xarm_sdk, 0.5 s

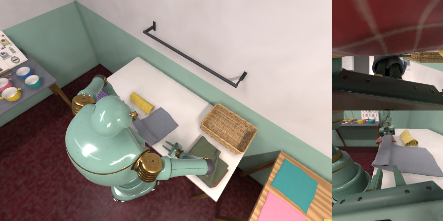R 304 -145 79, 0 94 -34, 97 8 22, 30. L 302 155 43, 1 -92 -40, 98 -8 20, 12. Base. Camera -58 -362 1288, 42 29 -86, 64 -76 6
right.set_servo_cartesian([304.0, -144.7, 79.0, 146.8, -66.3, 125.4])
right.set_gripper_position(230)
left.set_servo_cartesian([301.8, 154.5, 42.7, 153.5, 63.7, 61.3])
left.set_gripper_position(95)
base.move(0.0, 0.0, 0.0)

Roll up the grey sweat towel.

right.set_servo_cartesian([292.2, -88.1, 121.1, 135.9, -70.8, 135.8])
right.set_gripper_position(316)
left.set_servo_cartesian([301.9, 154.7, 42.6, 153.6, 63.7, 61.3])
base.move(-0.1, 0.0, 0.0)
